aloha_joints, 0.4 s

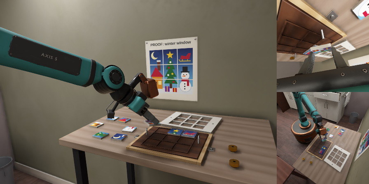R joints 31 11 102 -18 26 24, 753 -459 77, 49 -46 -74, 68 73 0, 47. Camera 93 -699 326, 90 39 -20, 39 -92 -6
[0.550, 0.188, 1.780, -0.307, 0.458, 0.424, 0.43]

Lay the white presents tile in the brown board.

[0.682, 0.174, 1.803, 0.375, 0.444, -0.512, 0.37]
